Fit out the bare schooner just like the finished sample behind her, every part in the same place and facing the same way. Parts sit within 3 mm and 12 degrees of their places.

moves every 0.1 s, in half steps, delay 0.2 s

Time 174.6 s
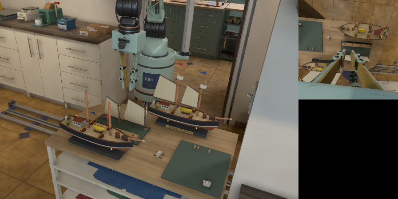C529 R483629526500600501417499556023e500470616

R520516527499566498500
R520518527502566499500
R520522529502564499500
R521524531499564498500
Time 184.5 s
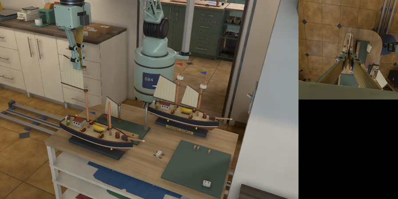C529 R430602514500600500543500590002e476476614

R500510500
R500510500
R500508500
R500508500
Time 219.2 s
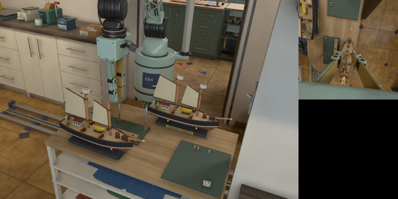C529 R477627491502600500460501408030e497488593

R590542455
R590544455497496499500
R590544453497496499500
R590546455497496499500
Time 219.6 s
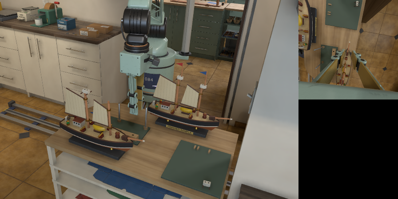C529 R498636482501600500462501407030e507496584

R590546455497496499500
R590546455497496499500
R590548453497496499500
R589550456497496499500
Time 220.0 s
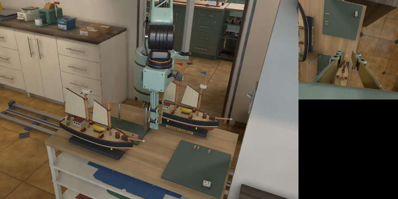C529 R518645472500600501465501406030e518507574

R589550456
R589552456496498499500
R587554456
R585558457497498497500
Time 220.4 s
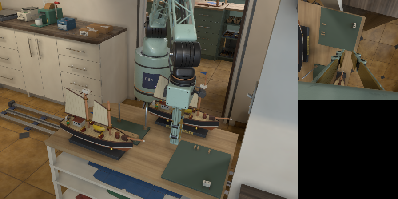C529 R538656463500600502467502405030e530520565

R581560458497496497500
R575562460
R568562465
R550560473
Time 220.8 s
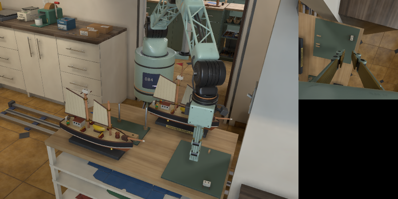C529 R557669454500600502469502405030e541537557

R532552483
R518538490
R505528496
R499516498
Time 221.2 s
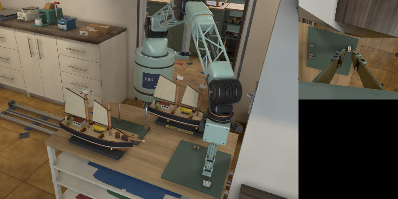C529 R567681449500600502470501405030e546548553

R499508498
hold
hold
hold
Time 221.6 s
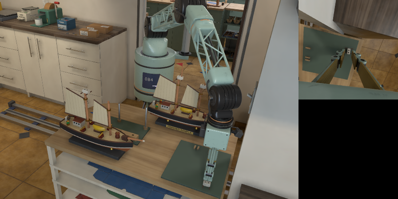C529 R567684449500600500469501405030e546549553

hold
hold
R499524498501498502500
R497544499
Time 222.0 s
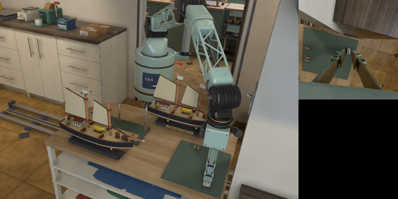C529 R567684449501600500469500405030e546549553

R499548498
R499532498
R499518496
R499512498
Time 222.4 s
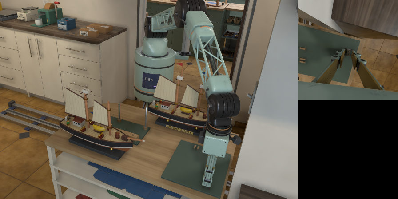C529 R567693448500600501470501405030e547555551

R500504500
hold
hold
hold
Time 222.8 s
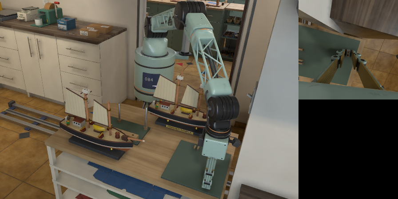C529 R567694448500600500470500405030e547556551

hold
R500502500500500500470
hold
hold
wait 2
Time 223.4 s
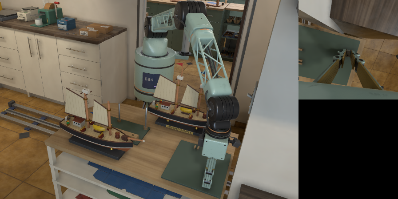C529 R567694448500600500470500405014e547556550

hold
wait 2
R500472500
R500448500
R501446502
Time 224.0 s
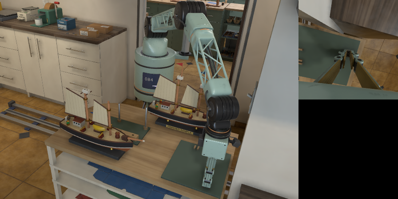C529 R567693448500600500470500405014e546554551

R500466500
R500482500
R500488500
R500496500
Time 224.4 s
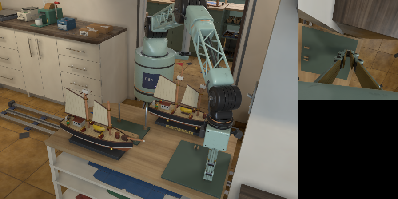C529 R567684448500600500470500405014e546549553

hold
hold
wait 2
R482488508
R462476519
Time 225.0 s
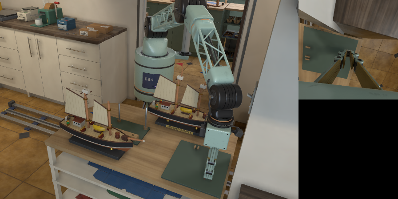C529 R567683448500600500470500405014e546549553

R444462529
R435460532500502500500
R426454537
R419448542504502501500
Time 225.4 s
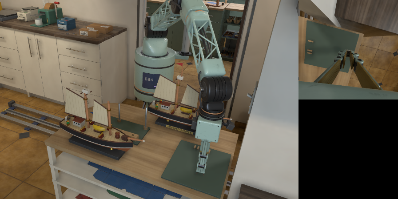C529 R558678452500600499470499405014e542540556

R419448542504504501500
R418448540504504501500
R417448541504504501500
R417448541504504501500
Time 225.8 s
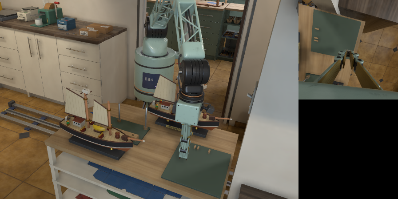C529 R538665462501600498468499405014e528520565

R417448542503504501500
R419448542503504501500
R418448540503506501500
R416450539504506501500
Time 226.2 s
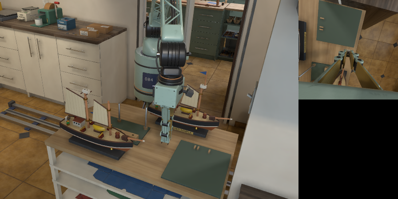C529 R520654471501600498465498406014e517507574

R417450541504504501500
R417450542504504501500
R417448541503504501500
R417450541503504501500
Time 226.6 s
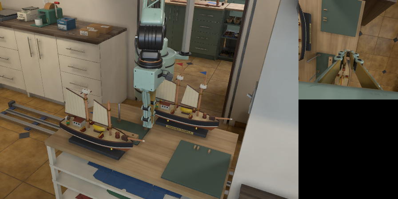C529 R501642480502600498461499408014e507497583

R417450541
R417452541503504501500
R422456539
R429460534
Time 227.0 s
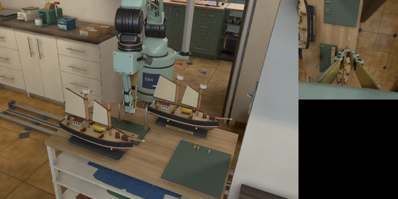C529 R483632489502600498459499409014e498489592

R440470529
R453478522503502501500
R467486515
R480494511503500501500
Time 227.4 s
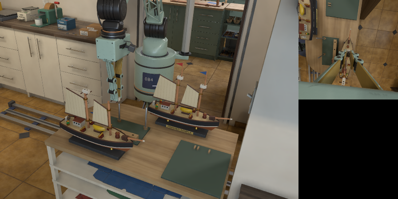C529 R469624495503600498458499409014e491484598

R489500506
R492502503
hold
hold
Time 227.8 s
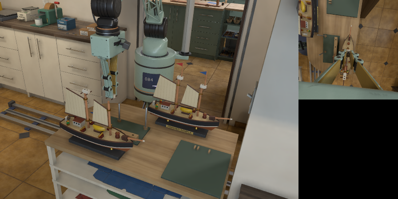C529 R466624497502600499458500409014e490484599

hold
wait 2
R498500501
R496502501
R496504501
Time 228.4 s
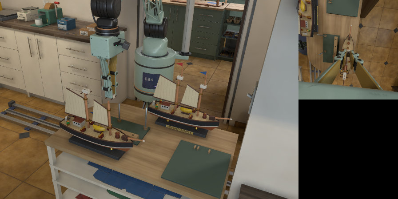C529 R466624497502600499458500409014e490484599

R497506503
R497508503
R498508501
R498508501
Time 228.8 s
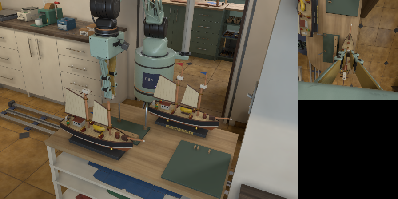C529 R465625497502600499458500409014e489484599

R499508503
R499510503
R498510501
R499510498
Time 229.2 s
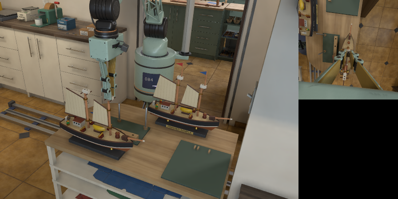C529 R464626498502600499458500409014e489485598

R499508498
R500508500
R500508500
R500508500
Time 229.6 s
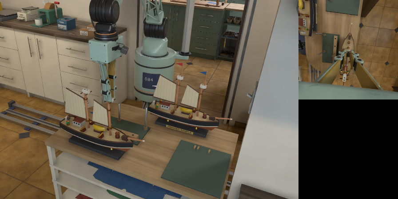C529 R464629498502600499458500409014e489486598

R500508500
R500508500
R502508499
R502506499
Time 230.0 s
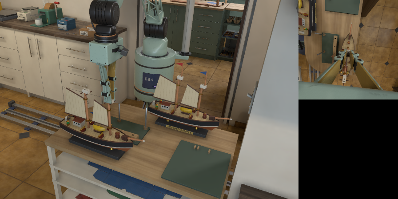C529 R464631498502600499458500409014e488486597

hold
hold
R500500500500500500510
hold
hold
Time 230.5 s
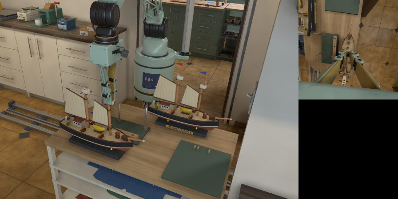C529 R464632498502600499458500409014e488487596

hold
hold
hold
R501476502
R497454505500504500500
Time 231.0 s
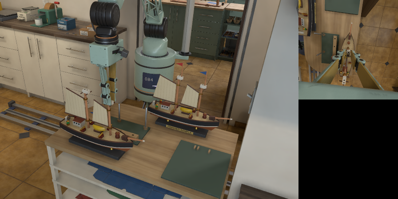C529 R464632498502600499458500409024e488487596

R494456527500524500500
R488482546500544500500
R485508556503558501500
R486522553503564501500
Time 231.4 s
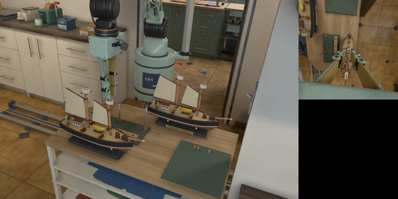C529 R464625500502600499451500413024e489483601

R489528544503566501500
R491524541503566501500
R492522534502564499500
R492522528504564499500
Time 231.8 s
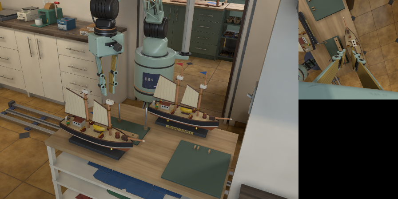C529 R461629512500600498413499451024e488478608

R494522527504566501500
R494522525503564501500
R494520525502564499500
R495518523502566499500
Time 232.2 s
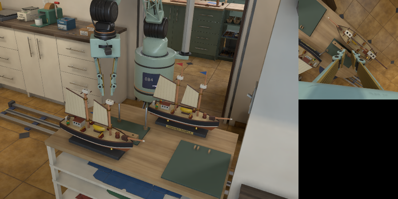C529 R459634519500600500400500500024e487477609

R496522520502566499500
R496522520502564499500
R494522521504564499500
R496524520502564499500
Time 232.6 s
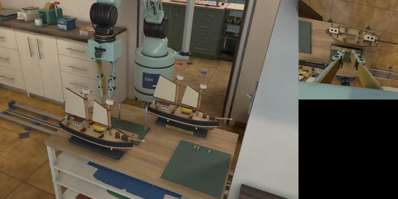C529 R458638524500600500413500549024e485478609

R496526518502564499500
R496526518501564497500
R496530518501566497500
R496534518500566500500
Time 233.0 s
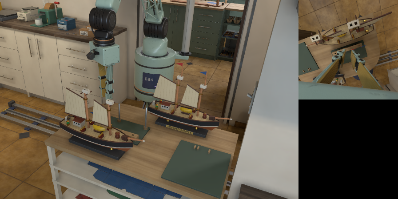C529 R457644528502600501447500585024e483479608

R496538518500564500500
R497542518499564498500
R497548516499560498500
R498552513500552500500
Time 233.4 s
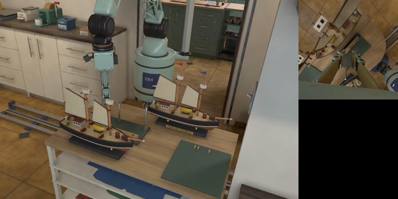C529 R456652532503600500495500600024e480481606

R499552509500544500500
R500546506500534500500
R499536503498522501500
R500524500498510501500
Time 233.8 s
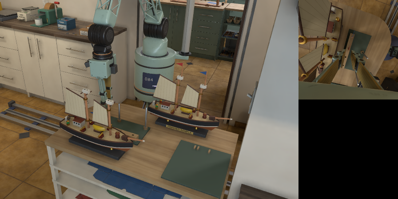C529 R455663535504600499533499594024e477486601

R500512500
R500508500500500500500
hold
hold
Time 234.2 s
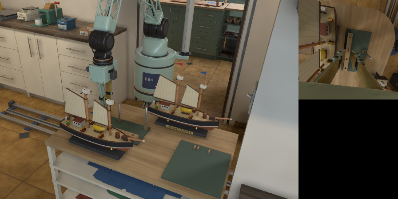C529 R455668535504600498540500592024e477487600

hold
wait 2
R502540499500500500496
R504578499
R504582499
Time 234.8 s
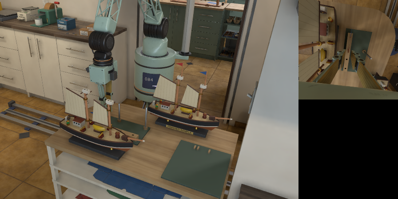C529 R455669535504600498540500592024e476489597

R504556501497500499500
R504538501
R502532499498500501500
R500518500
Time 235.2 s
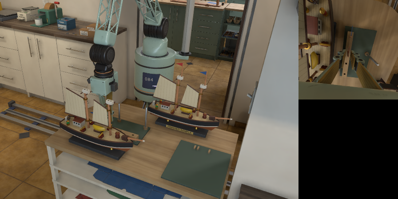C529 R456685535505600499540499592020e473498589

R499510498
R500504500
hold
R500500500
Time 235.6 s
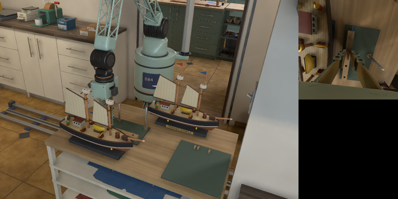C529 R456689534504600498540500592020e472500588

hold
hold
R500500500500500500480
hold
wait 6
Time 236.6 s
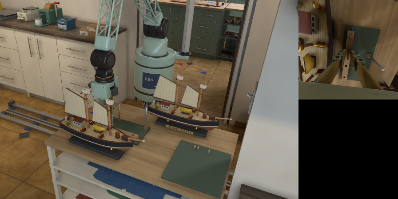C529 R456689535504600498540500592020e473500588

hold
hold
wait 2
R502500499503500503500
R502496499504500507500
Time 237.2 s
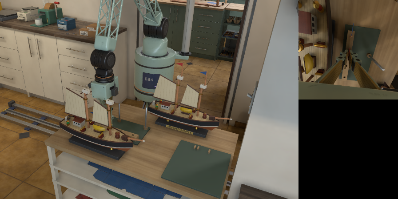C529 R456689534504600498540500592004e473500588

R502482499503500508500
R502464499
R500452500
R500446500
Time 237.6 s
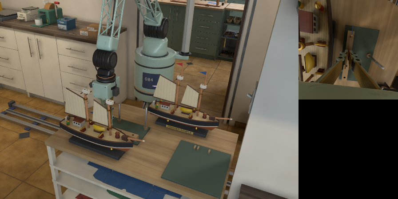C529 R457686534500600499540500592004e476497589

R499426498
R497408497
R495398497
R494398494504502499500
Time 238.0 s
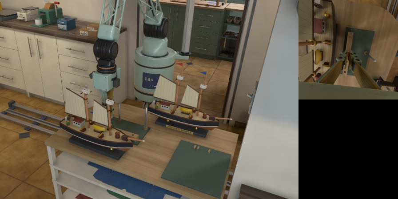C529 R457671534500600499540501592004e479487599

R490396489
R485398482
R480402477502502499500
R473404471503502501500
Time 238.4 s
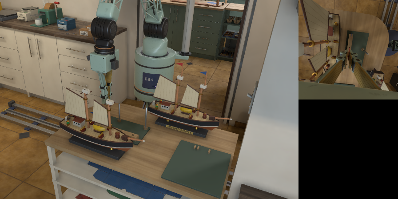C529 R455648532500600499541501591004e483477610

R464410461
R457422453
R451436449500502500500
R452448451
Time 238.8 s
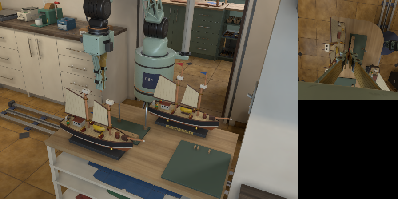C529 R449629526499600500542500591004e483474615

R458460455
R466472463
R476482472499500503500
R483494480
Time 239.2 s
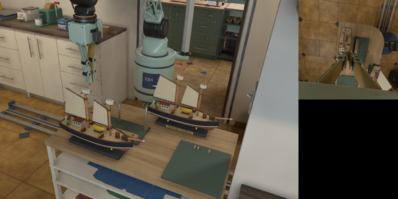C529 R440617516500600501543499591004e479477612

R491502491
R494504496
hold
hold
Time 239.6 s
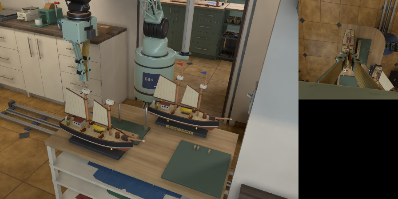C529 R436614511499600501543500591004e478479609

hold
hold
hold
R502502499
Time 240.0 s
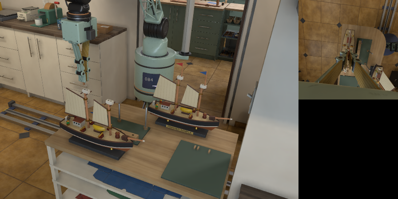C529 R436615511499600500543500591004e477479609

R506502498
R507504496
R507504496
R508506497
R508506497
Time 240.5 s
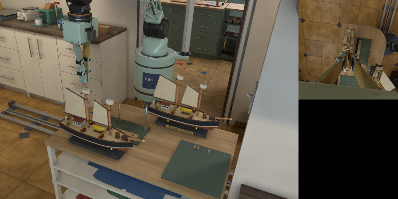C529 R437616511499600500543500590004e478480609

R508506497
R505508496
R503508497
R504508499
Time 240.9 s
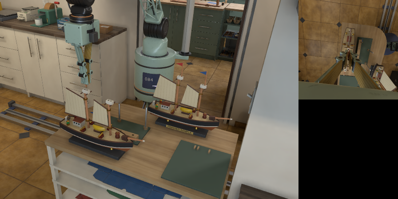C529 R438617510499600500543500590004e479480608

R504508499
R502508499
R500510500
R500510500
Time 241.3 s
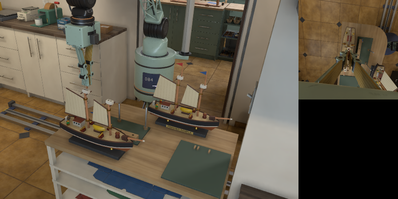C529 R439619510499600500543500590004e479480607

R500508500
R500508500
R500508500
R500510500
